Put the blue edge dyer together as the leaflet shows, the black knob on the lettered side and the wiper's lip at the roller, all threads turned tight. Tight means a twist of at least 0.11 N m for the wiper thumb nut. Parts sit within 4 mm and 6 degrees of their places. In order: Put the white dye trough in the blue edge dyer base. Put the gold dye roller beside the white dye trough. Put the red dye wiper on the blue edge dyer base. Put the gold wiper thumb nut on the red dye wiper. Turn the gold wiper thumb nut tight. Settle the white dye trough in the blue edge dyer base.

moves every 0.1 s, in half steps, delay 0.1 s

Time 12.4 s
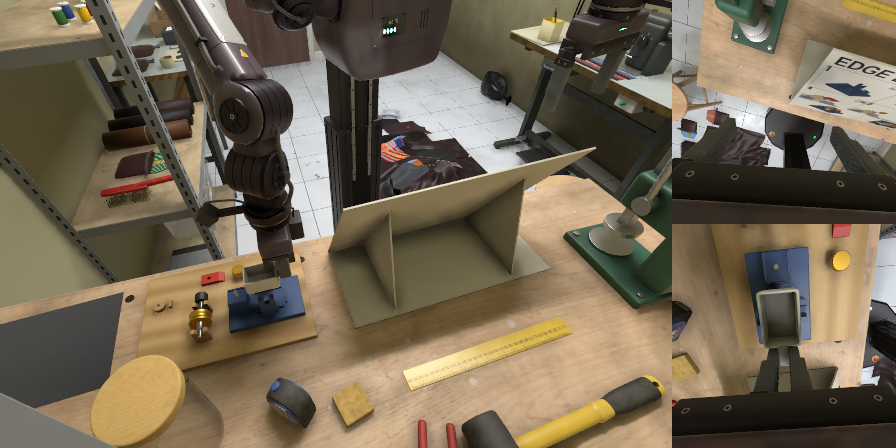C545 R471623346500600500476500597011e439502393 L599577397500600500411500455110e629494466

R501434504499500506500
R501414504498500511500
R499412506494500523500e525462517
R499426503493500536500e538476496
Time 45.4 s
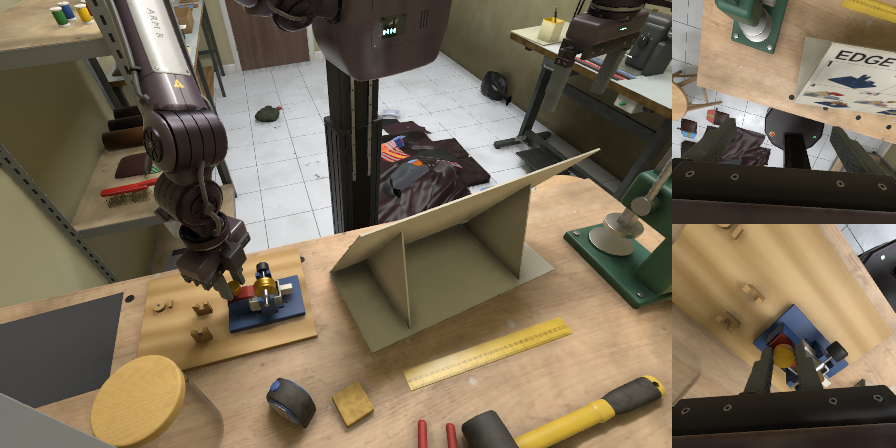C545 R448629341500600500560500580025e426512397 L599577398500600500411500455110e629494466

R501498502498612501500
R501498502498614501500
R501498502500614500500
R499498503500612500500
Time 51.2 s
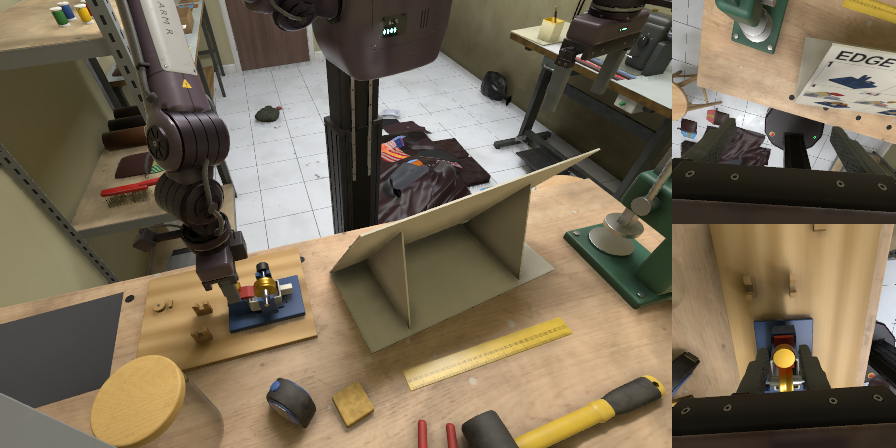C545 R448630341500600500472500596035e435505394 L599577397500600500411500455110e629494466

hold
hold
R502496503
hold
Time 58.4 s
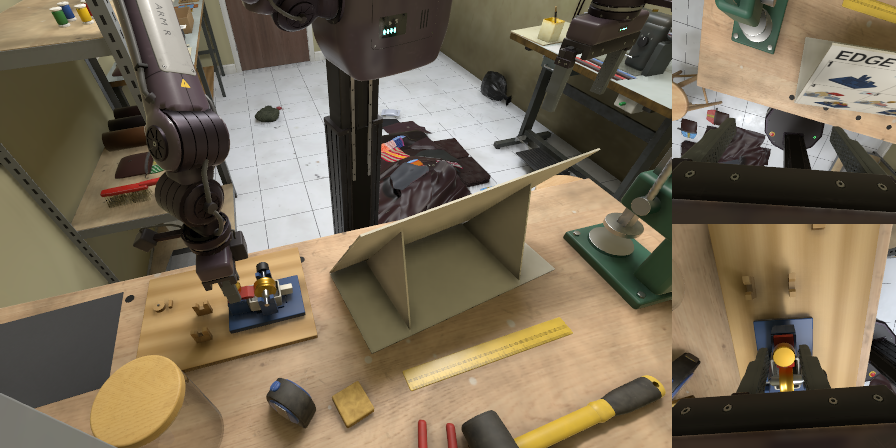C545 R448630341500600500472500596035e433506394 L599577397500600500411500455110e629494466

hold
R502498503500502500465
R502498503
hold
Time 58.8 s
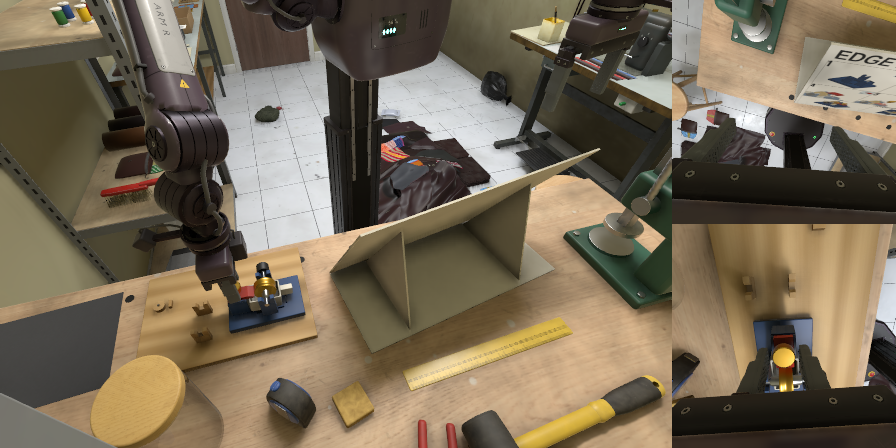C545 R448630341500600500473500596035e433506394 L599577397500600500411500455110e629494466

hold
hold
hold
hold
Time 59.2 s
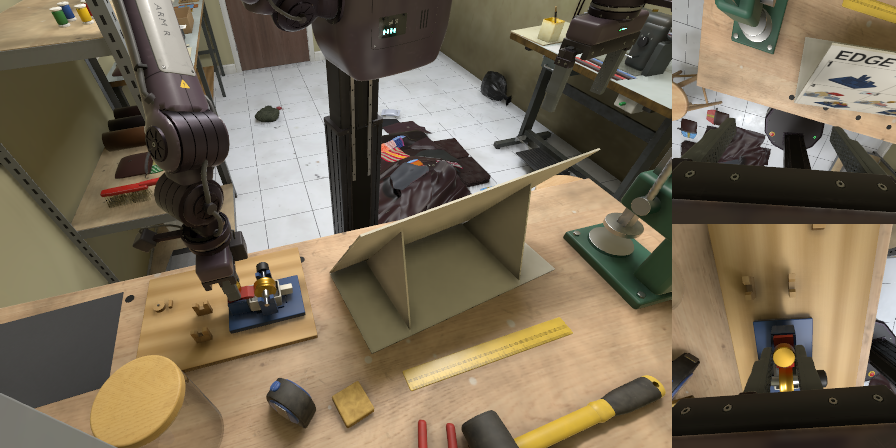C545 R448630341500600500473500596025e433506394 L599577397500600500411500455110e629494466

hold
R501498504500526500500
R501498504500572500500
R501498504498604501500
R501498504498614501500
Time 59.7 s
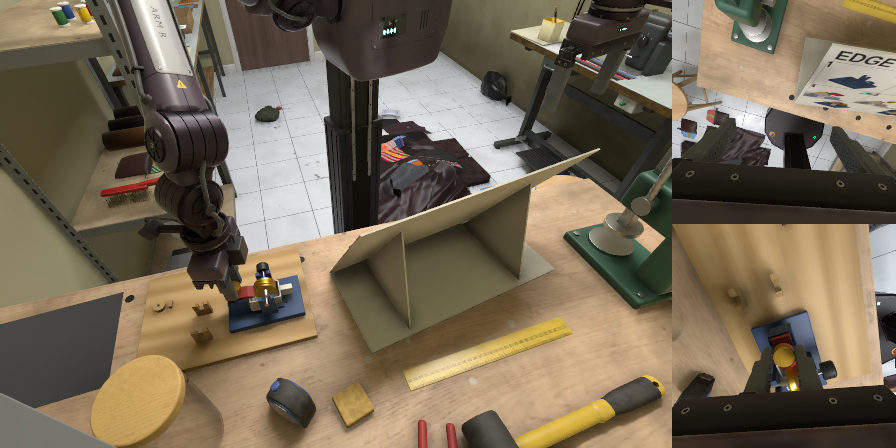C545 R448630341500600500509500600025e431508395 L599577397500600500411500455110e629494466

R501498504500614500500
R501498504500614500500
R501498504500614500500
R501498504500614500500
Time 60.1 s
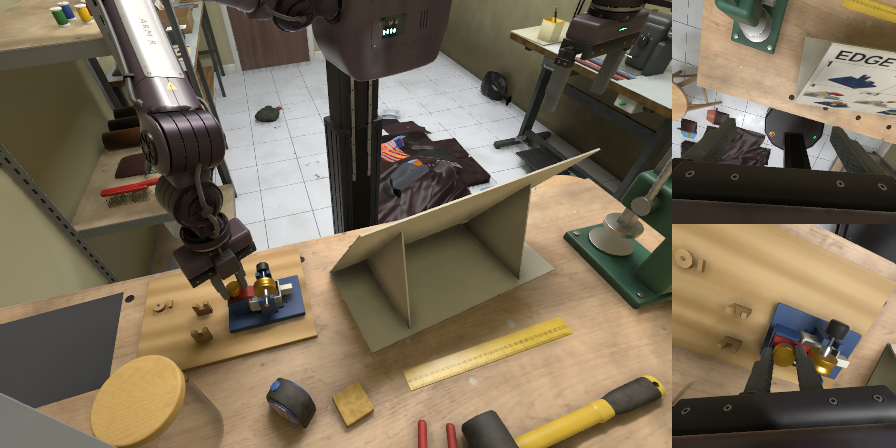C545 R448630341500600500583500556025e424515397 L599577397500600500411500455110e629494466

R501498504500614500500
R501498504500614500500
R501498504500614500500
R501498504500614500500
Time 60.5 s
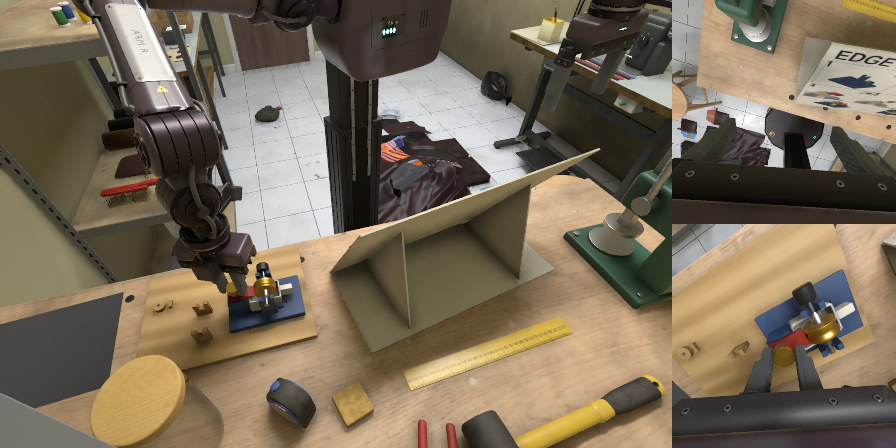C545 R448630341501600500592500462025e419524400 L599577397500600500411500455110e629494466

R501498504501614502500
R501498504501614502500
R501498504500614500500
R501498504500614500500
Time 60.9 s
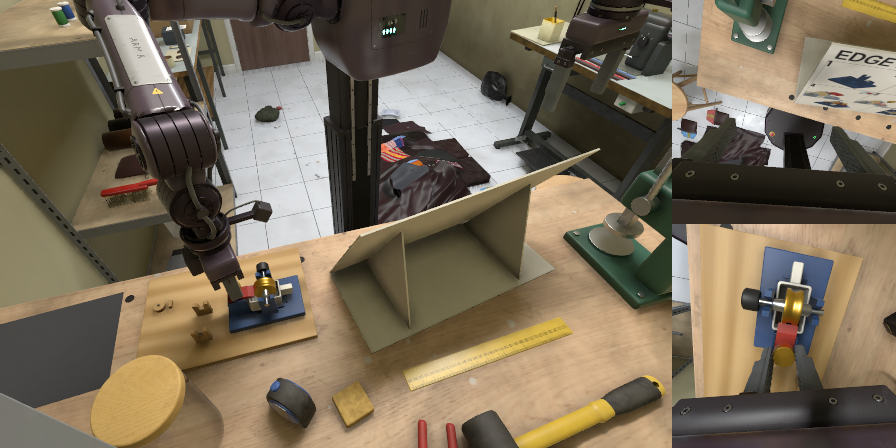C545 R448630341500600500529500404025e417529401 L599577397500600500411500455110e629494466

R501498504500614500500
R501498504500614500500
R501498504500614500500
R501498504500614500500
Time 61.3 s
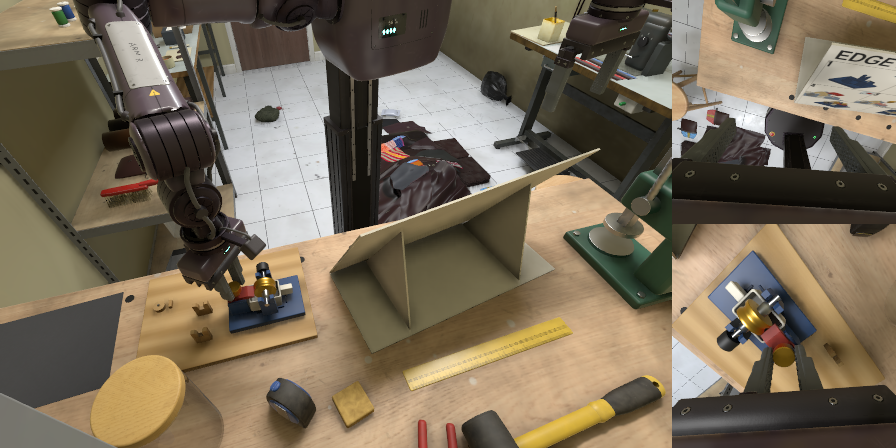C545 R448630341500600500454500411025e416531402 L599577397500600500411500455110e629494466

R501498504500614500500
R501498504500614500500
R502498503500614500500e502502496
R502498503500614500500
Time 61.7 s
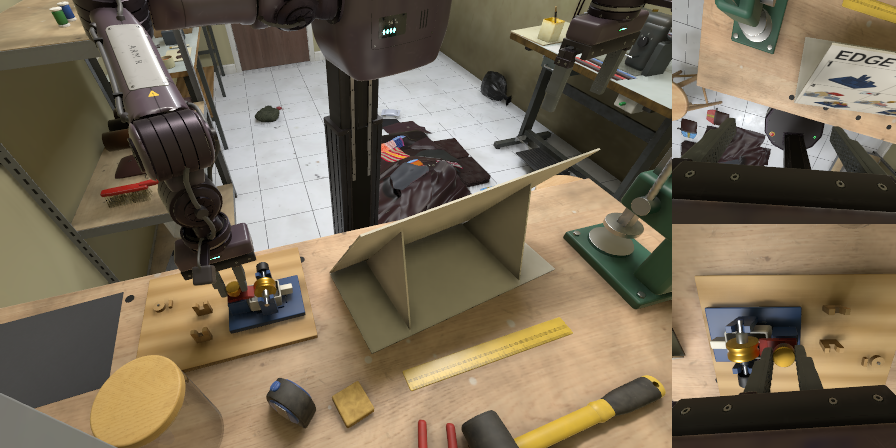C545 R448630341500600500401500490025e416533402 L599577398500600500411500455110e629495466

R501498504500588500500
R501498504500542500500
hold
hold
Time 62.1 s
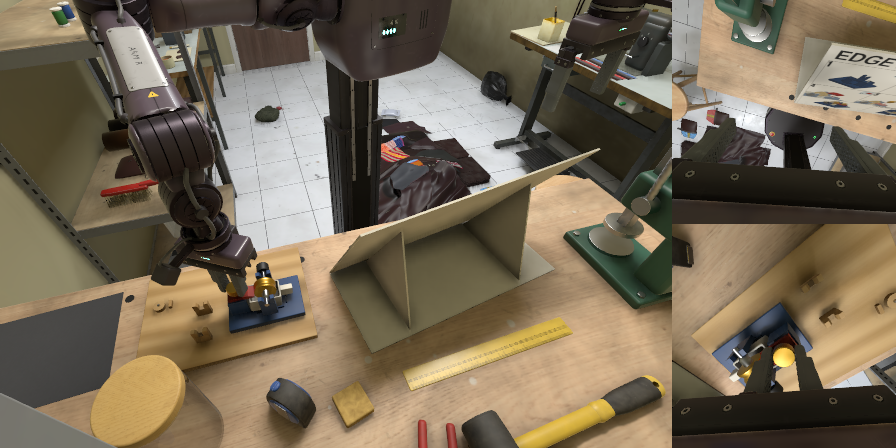C545 R448630341500600500404500530025e416533402 L599577397500600500411500455110e629495466

R501498504500500500510
hold
hold
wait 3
R499496503500492500500
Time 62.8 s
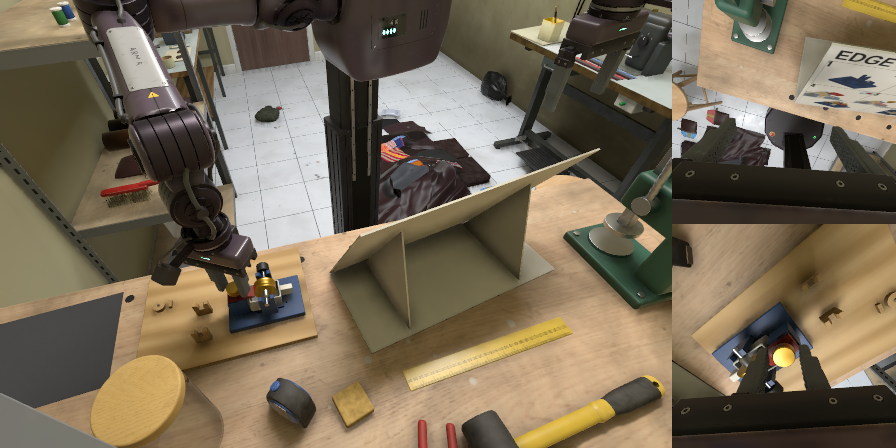C545 R448630341500600500404500530035e416533402 L599577397500600500411500455110e629495466

R499496503500450500500
R501496502500408500500
R502496503500390500500e504492495
R501498504500386500500
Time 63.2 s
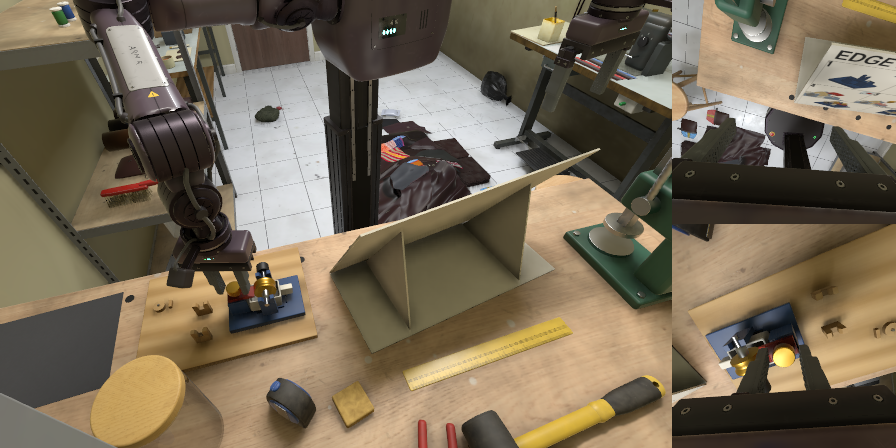C545 R448630341500600500400500493035e416532402 L599577397500600500411500455110e629495466

R501498504500384500500
R499496503500384500500
R499496503500386500500
R501498504500386500500e506492494
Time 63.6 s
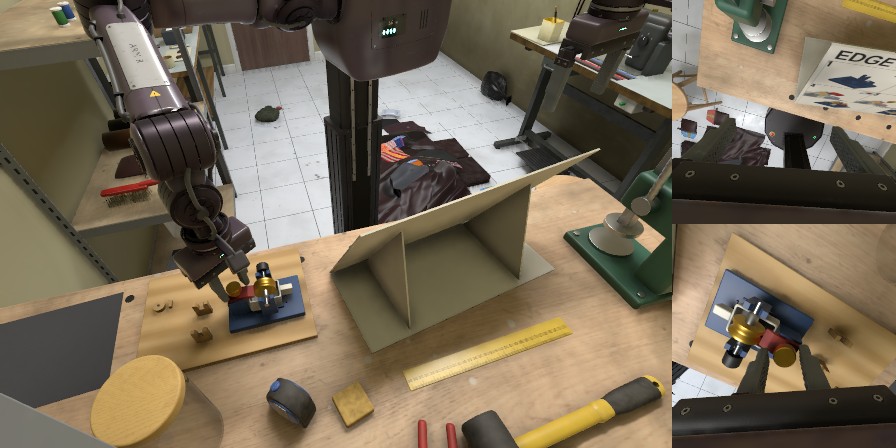C545 R448630341500600500452500412035e417530401 L599577397500600500411500455110e629495466

R501498504499384498500
R499498506499386498500
R499496503498386501500
R499496503498384501500
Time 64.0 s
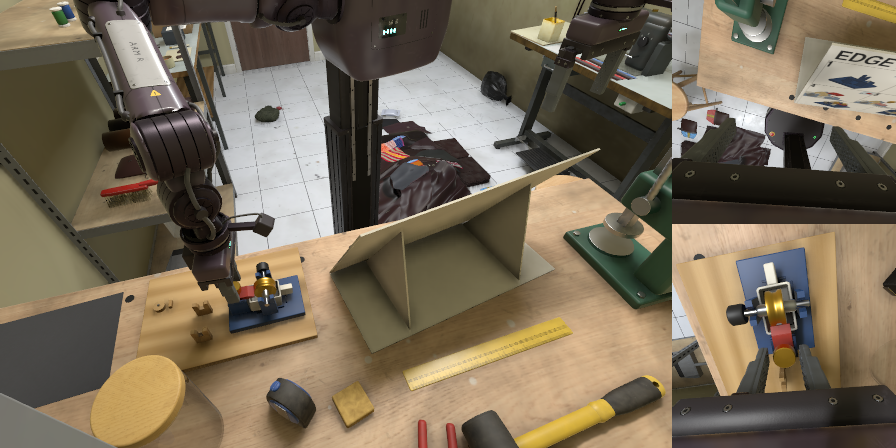C545 R448630341500600500537500407035e417529401 L599577397500600500411500455110e629494466

R501496504500386500500
R501496504500386500500
R499496503500386500500
R499498503500386500500e515476490
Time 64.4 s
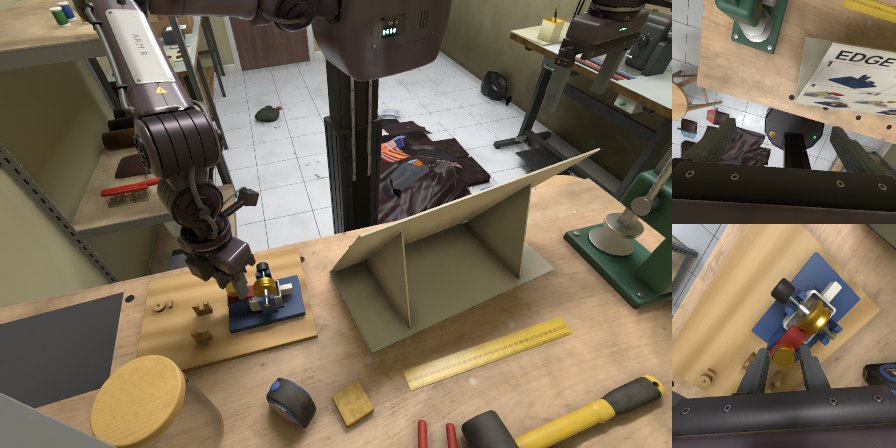C545 R448630341500600500596500470035e420523399 L599577397500600500411500455110e629494466

R501498504499384498500
R501496504499384498500
R499496503500386500500
R501498504500386500500
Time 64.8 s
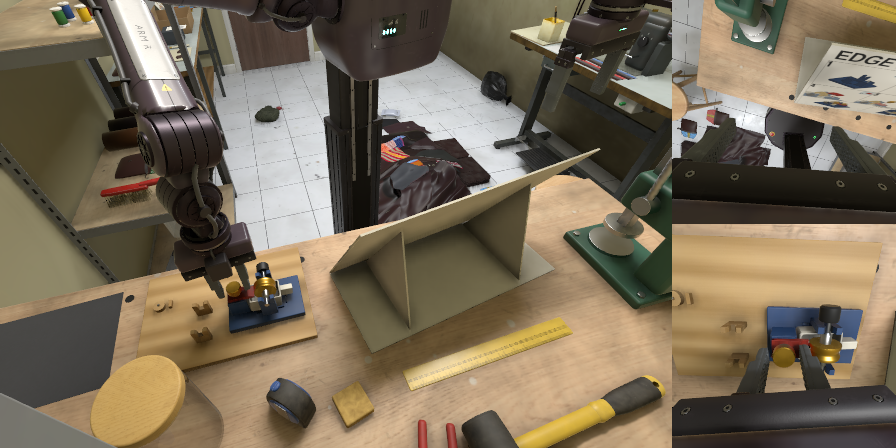C545 R448630341500600500583500555035e423517398 L599577397500600500411500455110e629494466

R502498503500386500500
R501496504500394500500
R501496504500434500500
hold
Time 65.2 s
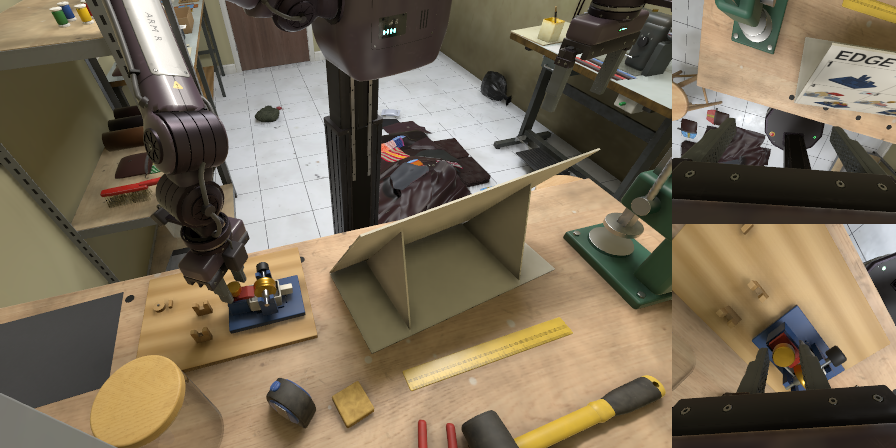C545 R448630341500600500523500597035e428511396 L599577397500600500411500455110e629494466

R499498503499498498500
hold
hold
hold
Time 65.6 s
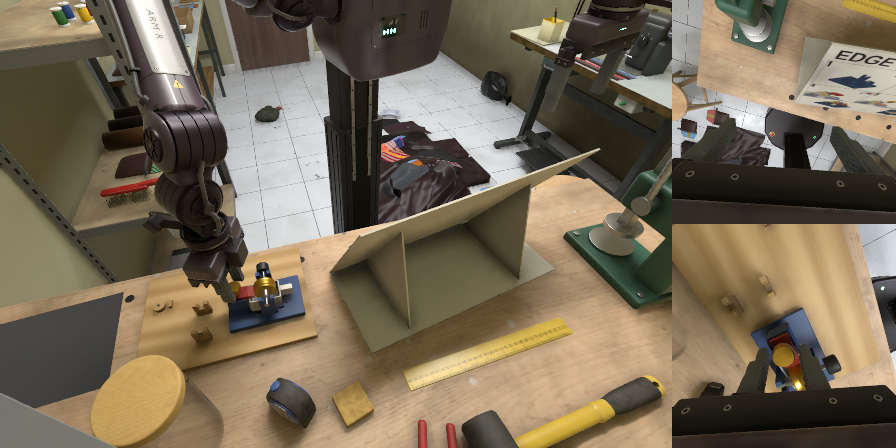C545 R448630341500600500514500599035e428510396 L599577397500600500411500455110e629494466

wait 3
R499498503
hold
hold
R502498503500500500465
hold
hold
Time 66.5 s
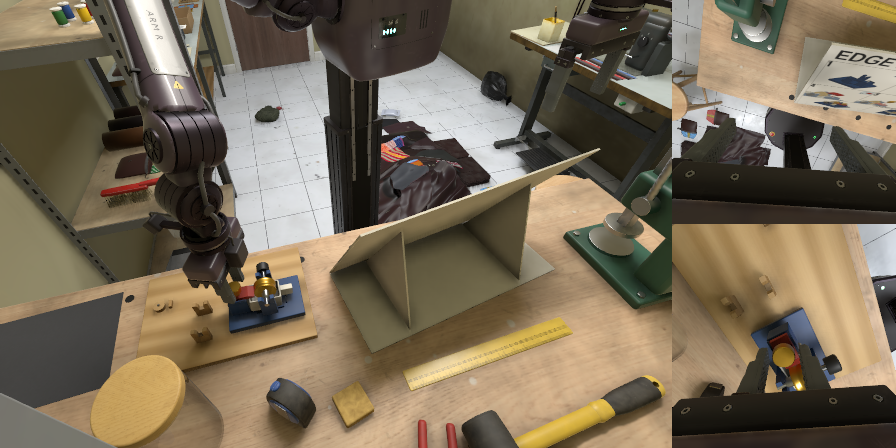C545 R448630341500600500514500599035e429510396 L599577397500600500411500455110e629494466

hold
hold
hold
R499498503500508500500
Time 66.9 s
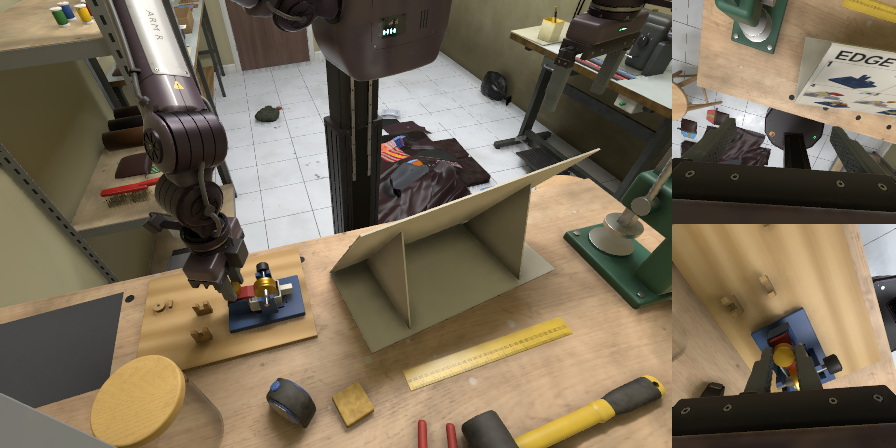C545 R448630341500600500514500599024e429510396 L599577397500600500411500455110e629494466

R499498503500548500500
R499498503500592500500
R501498504500610500500
R501498504501614502500
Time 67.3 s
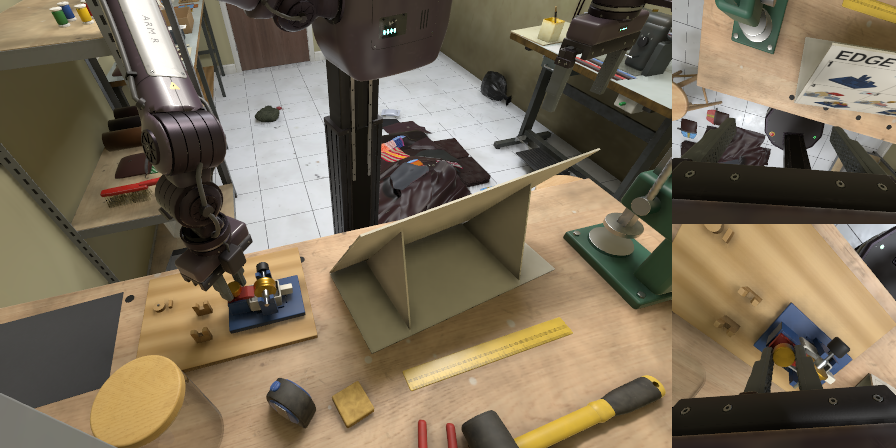C545 R448630341500600500566500575024e424515398 L599577397500600500411500455110e629494466

R501498504501614502500
R501498504500614500500
R501498504500614500500
R501498504500612500500
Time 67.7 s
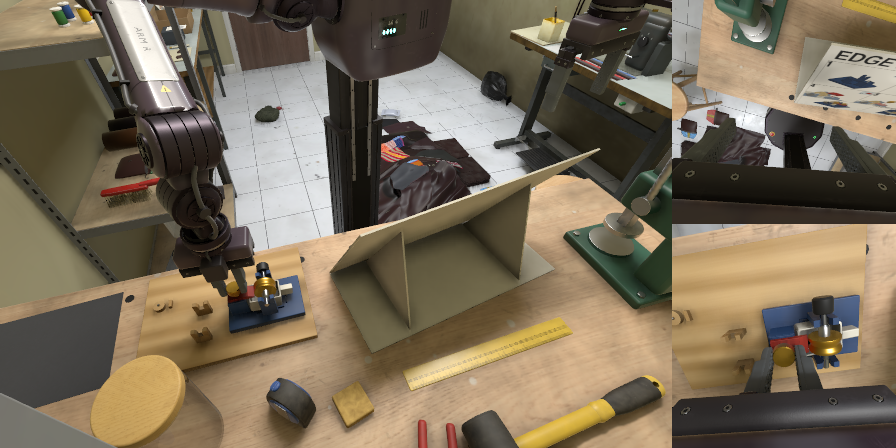C545 R448630341500600500600500507024e421521399 L599577397500600500411500455110e629495466

R502498503500612500500
R502498503500614500500
R502498503500614500500
R502498503500614500500
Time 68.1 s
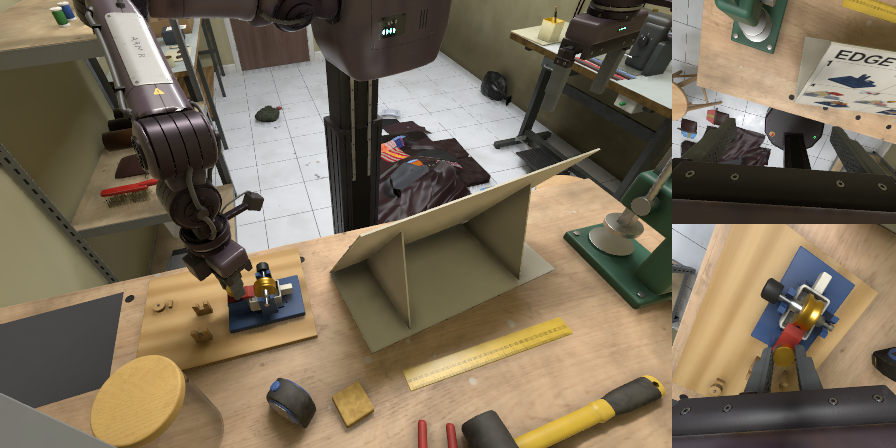C545 R448630341500600500561500421024e417528401 L599577398500600500411500455110e629495466

R502498503500614500500
R502498503500612500500
R502498503500612500500
R502498503500614500500
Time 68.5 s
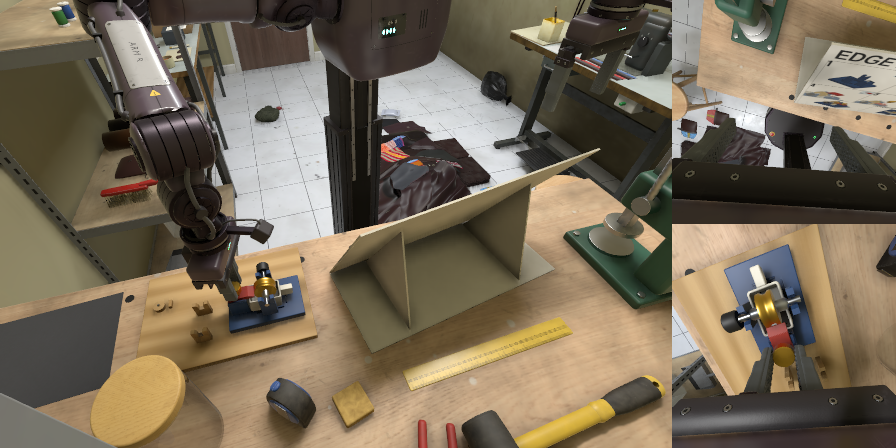C545 R448630341500600500479500402024e416531401 L599577398500600500411500455110e629495466

R502498503500614500500
R502498503500614500500
R502498503500614500500
R502498503502610499500
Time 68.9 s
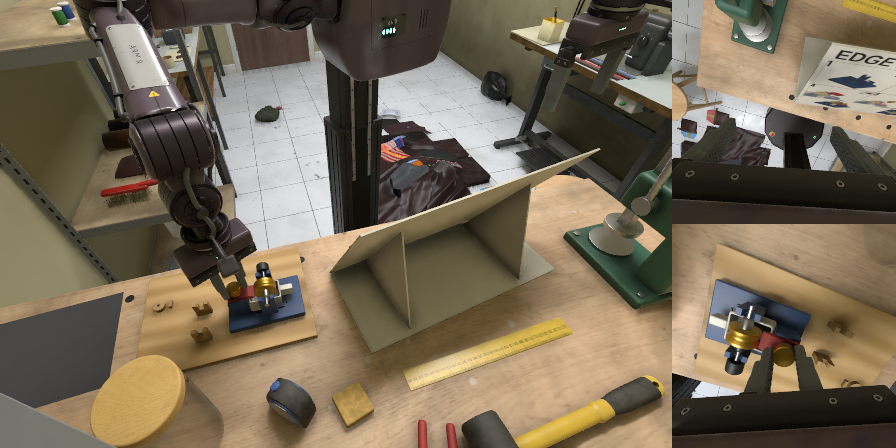C545 R448630341500600500411500454024e416532402 L599577398500600500411500455110e629495466

R502498503502594499500e506504491
R501498502500576500500
R502498503500558500500
R502498503500542500500
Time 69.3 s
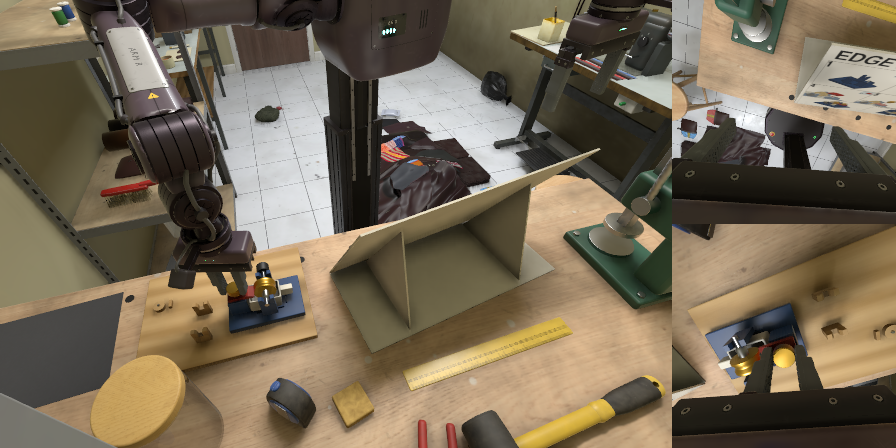C545 R448630340500600500401500511025e416533401 L599577397500600500411500455110e629494466

R503498505500522500500
R503498505499508498500
hold
hold
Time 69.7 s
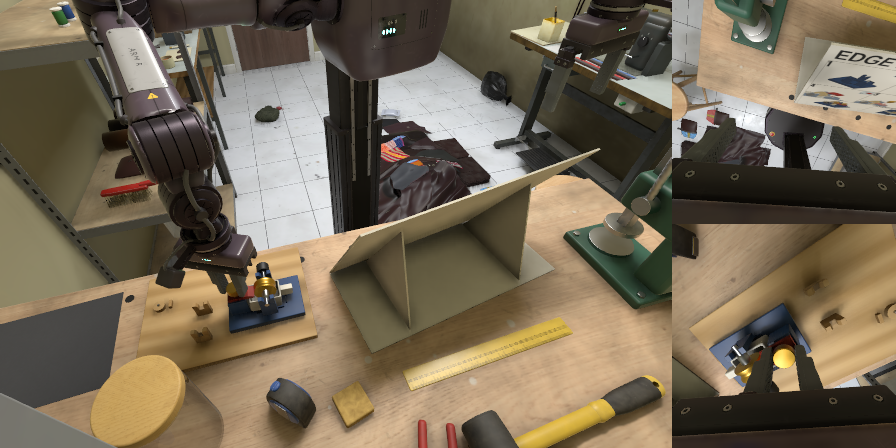C545 R448630341500600500402500521025e416534402 L599577397500600500411500455110e629495466

R503498505500500500535
hold
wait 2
R501496504
hold
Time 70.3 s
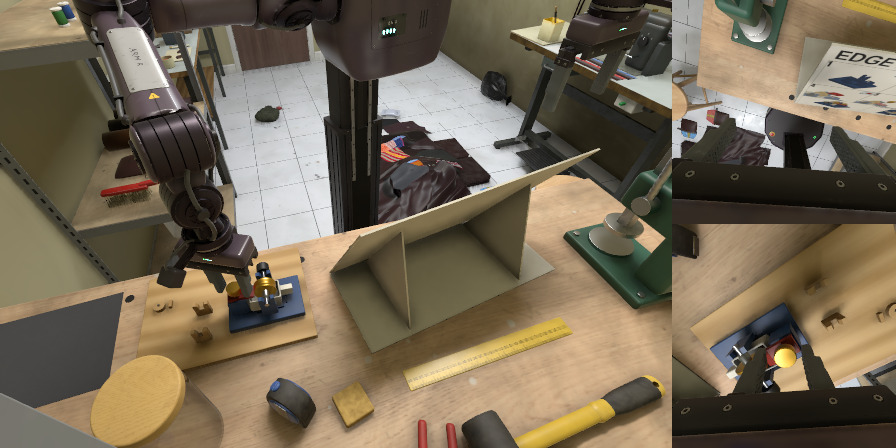C545 R448630341500600500402500521055e416533402 L599577398500600500411500455110e629495466

hold
hold
R499496503
R501484504
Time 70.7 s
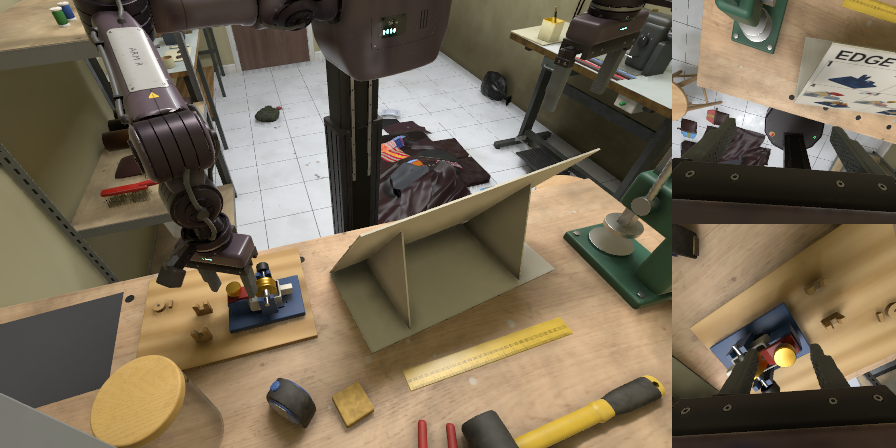C545 R448630341500600500402500521060e416534402 L599577397500600500411500455110e629494466

R501466504
R502440503
R501418504
R501416504e501472504
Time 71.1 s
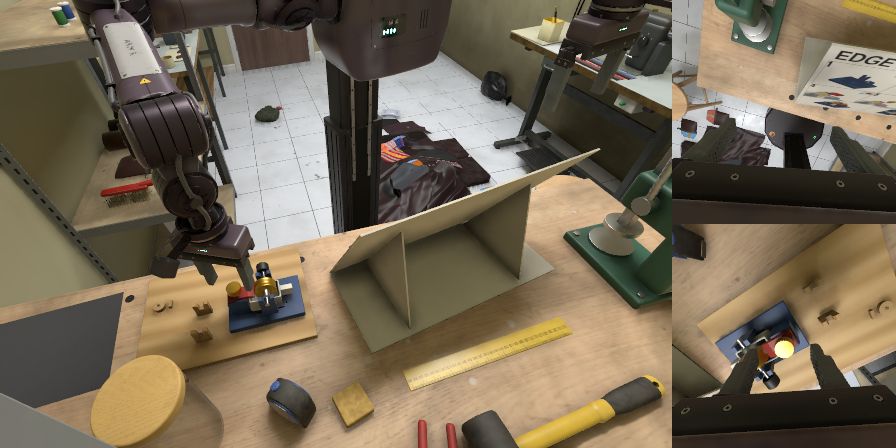C545 R448623341500600500402500521060e414534403 L599577397500600500411500455110e629494466

R499426503e509444499
R499434503e512436500
R499450506e512448500
R499468506e509464499
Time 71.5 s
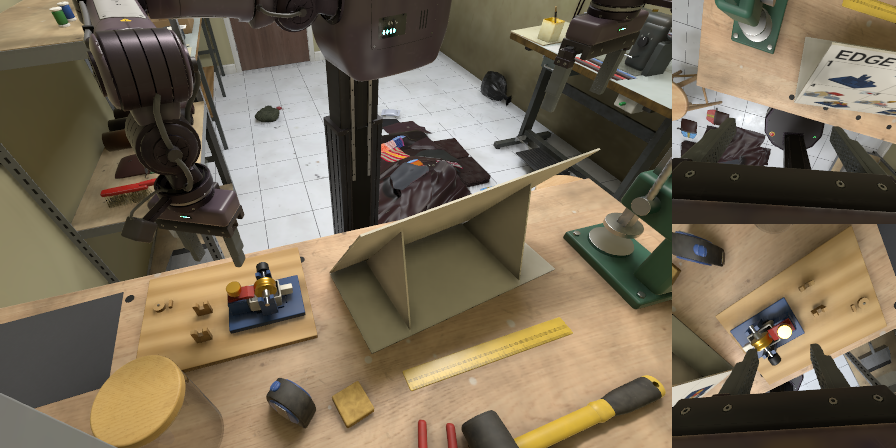C545 R448606341500600500402500521060e415527405 L599577398500600500411500455110e629495466

hold
R499496503
hold
hold
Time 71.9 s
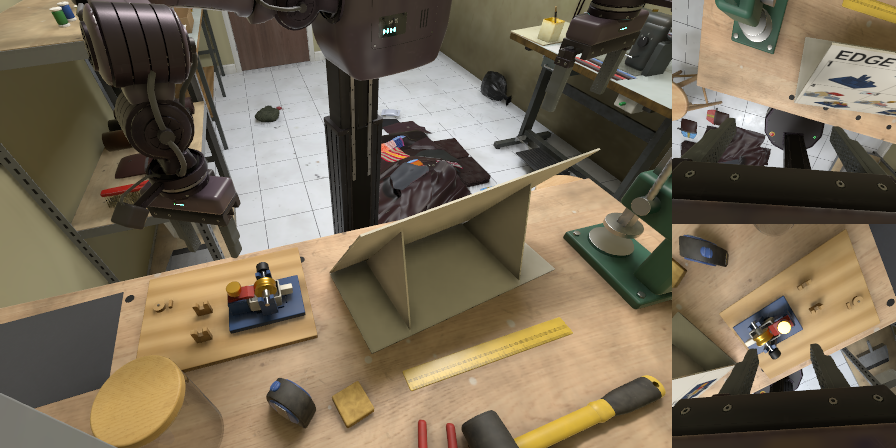C545 R448603340500600500402500521060e415523405 L599577397500600500411500455110e629494466

R506498506500490500472e508482497
R510498508500474500500e513464498
R518496510500450500500e525438498
R528496513500428500500e537422495
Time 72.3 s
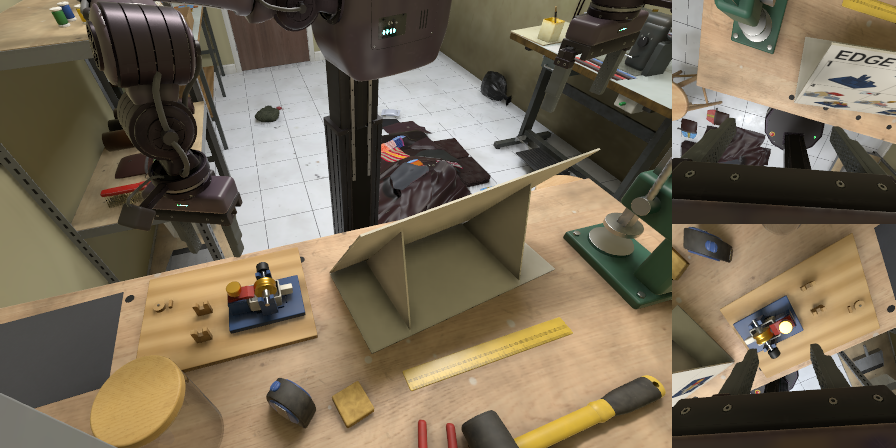C545 R449603341500600500401500511060e416519405 L599577397500600500411500455110e629495466

R535496513500410500500e536436493
R538500514499400498500e531460492
R538510514499396498500
R538520514500396500500
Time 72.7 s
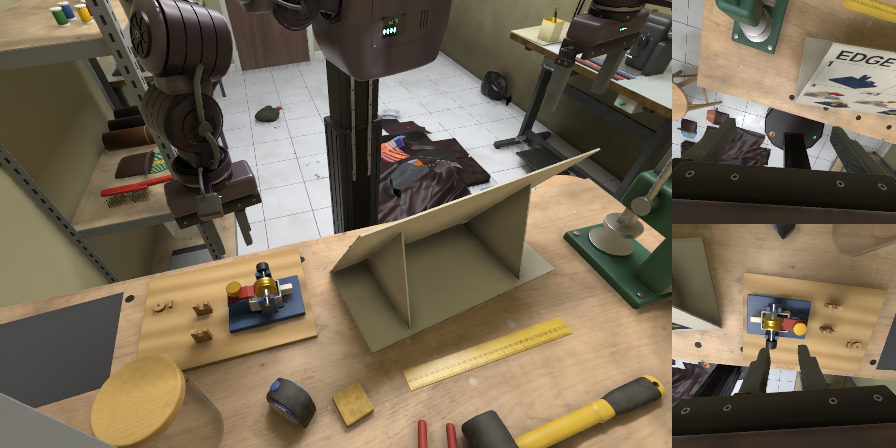C545 R457603343500600500420500440032e424505404 L600577398500600500411500455110e629495466

R539546512500396500500
R539572512500398500500
R537586512499406498500
R531584511499418498500
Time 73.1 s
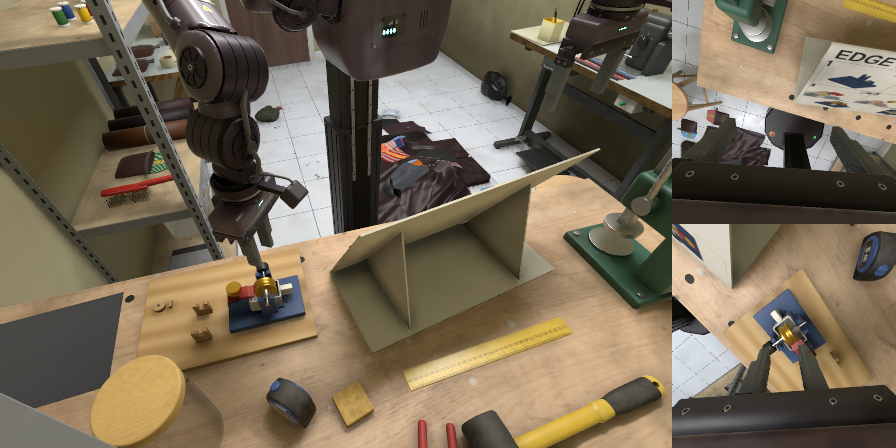C545 R466616345499600501487500401032e432505397 L599577398500600500411500455110e629495466

R523564509499442498500e537512461
R513538506499466498500
R506516506499484498500
R501502504
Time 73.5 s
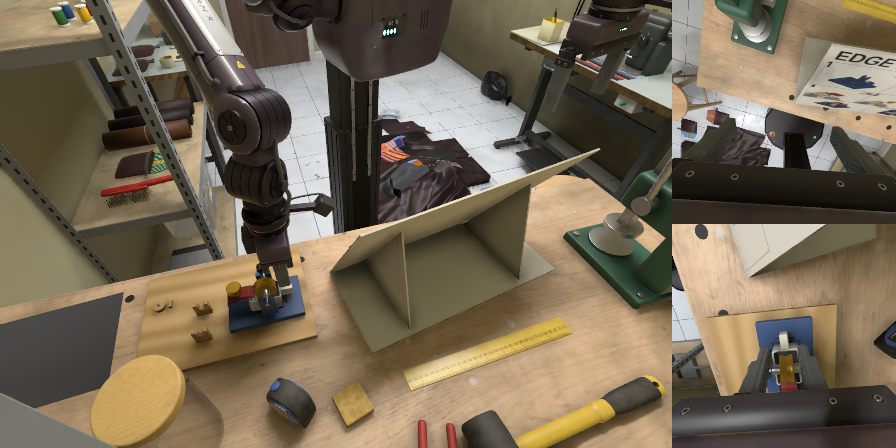C545 R470629347500600501526501403032e437506391 L599577397500600500411500455110e629495466

hold
hold
hold
hold
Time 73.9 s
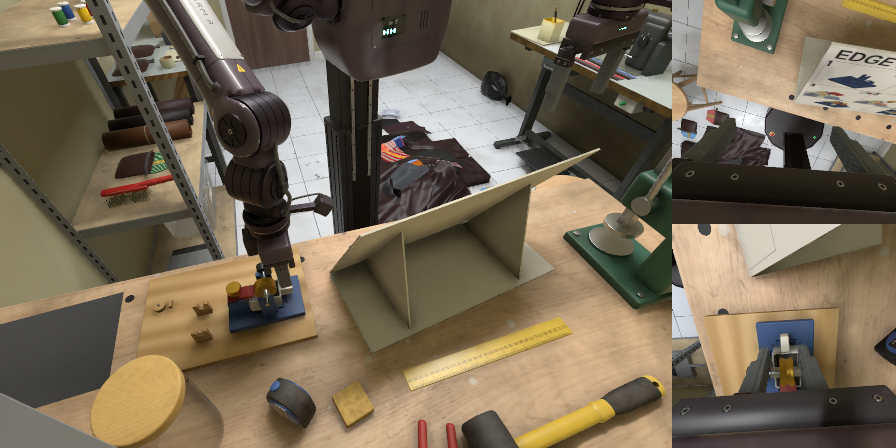C545 R470629347501600500527500404032e437507391 L599577398500600500411500455110e629495466

R501510502
R501524502
R499538503
R502542503
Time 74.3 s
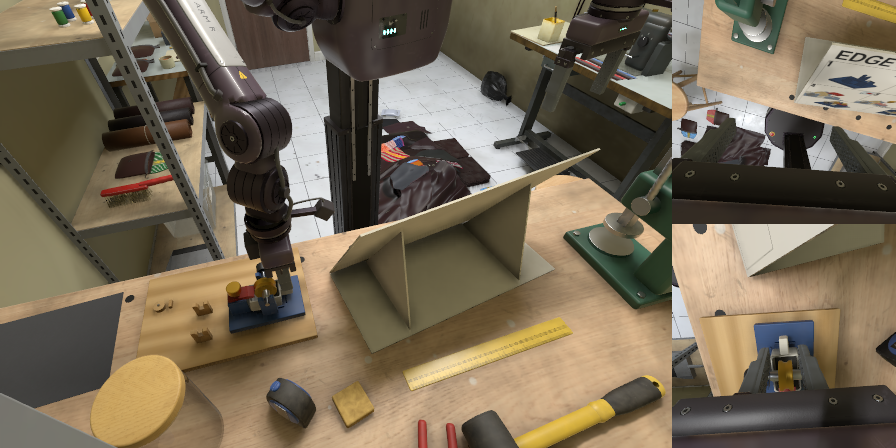C545 R470633346500600500526500404032e438510389 L599577398500600500411500455110e629495466

R502534503
R501522502498500501500
R499508503
R501500504
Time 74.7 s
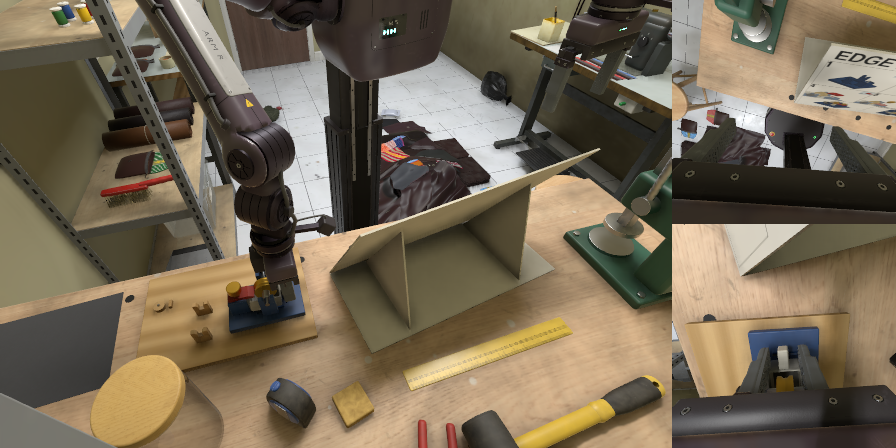C545 R470640346500600500527500404032e439513386 L599577397500600500411500455110e629495466

hold
hold
R499498503500500500468
hold
hold
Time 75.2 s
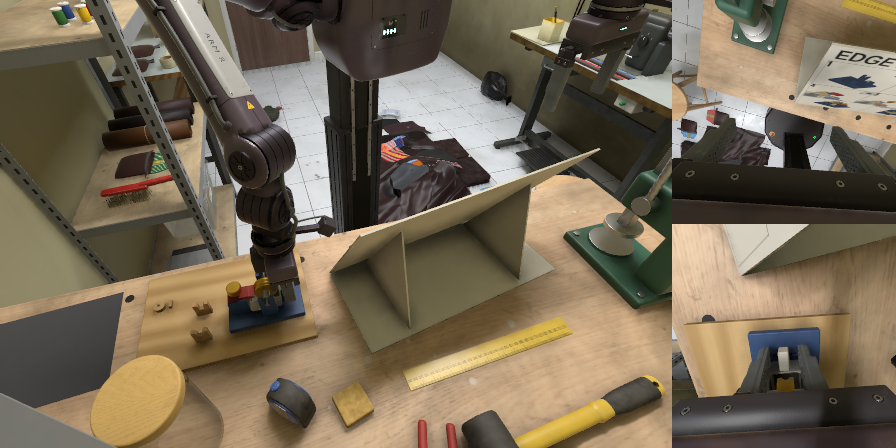C545 R470640346500600500526500404032e439513386 L599577397500600500411500455110e629495466

hold
hold
hold
hold
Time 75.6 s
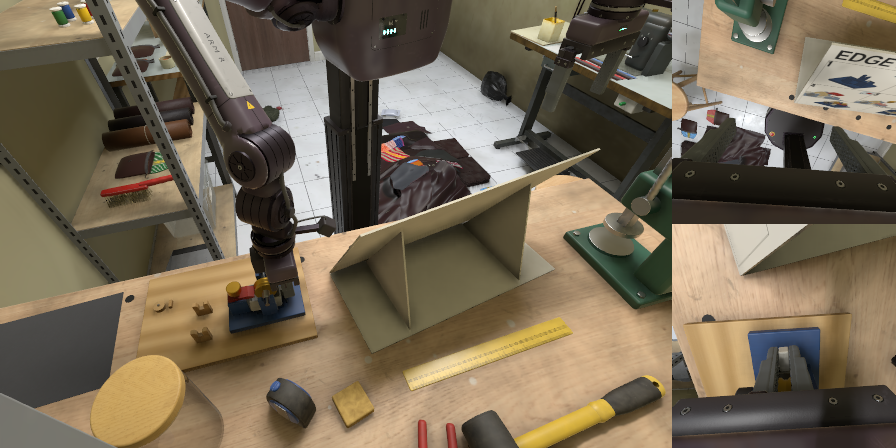C545 R470640347500600500526500404011e439513386 L599577397500600500411500455110e629495466

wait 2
R502498503500502500500
R504498502
R507496503500502500500
R507496503
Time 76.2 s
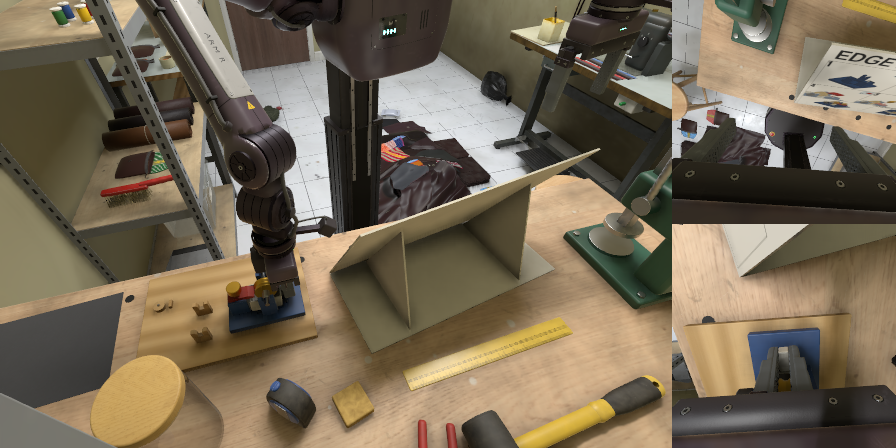C545 R471640346500600500526500403011e440513386 L599577397500600500411500455110e629495466

R507498503501502497500
hold
R501496504501500494500
R499496503502500489500
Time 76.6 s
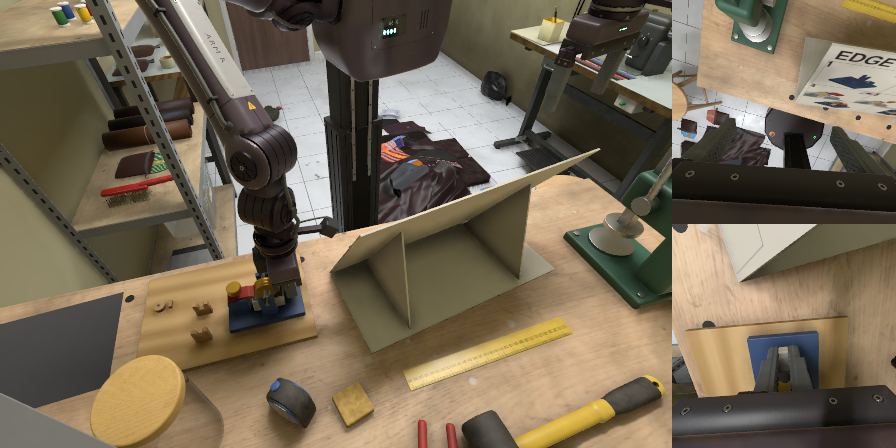C545 R472640346501600501524500403011e439513386 L599577397500600500411500455110e629495466

R499496503502500489500
R498496504502500492500
R499498503
hold
